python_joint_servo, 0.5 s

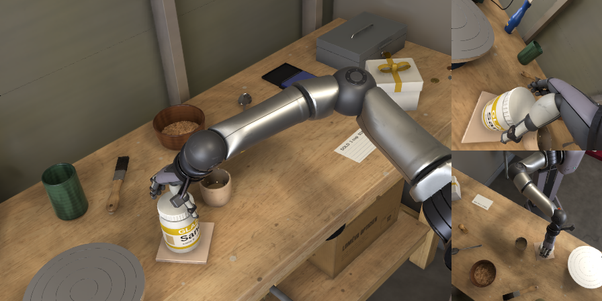R joints 131 60 49 95 73 72 -106, 556 -339 1003, 0 0 -100, 77 -64 0, 81, tips 12 -14 102, 18 92 102, 3 93 103, -10 93 100. Torso joints 738. Camera 419 375 1724, 2 -77 -64, -100 4 -9
arm.servo_j([2.287, 1.053, 0.849, 1.657, 1.273, 1.249, -1.855])
arm.gripper.move(0.081)
arm.move_thumb(0.012, -0.014, 0.102)
arm.move_index(0.018, 0.092, 0.102)
arm.move_middle(0.003, 0.093, 0.103)
arm.move_ring(-0.010, 0.093, 0.100)
torso.move(0.738)

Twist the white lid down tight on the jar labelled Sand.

arm.servo_j([2.295, 1.216, 0.890, 1.635, 1.518, 0.973, -2.663])
arm.gripper.move(0.079)
arm.move_thumb(0.012, -0.008, 0.104)
arm.move_index(0.018, 0.086, 0.105)
arm.move_middle(0.003, 0.083, 0.105)
arm.move_ring(-0.010, 0.083, 0.102)
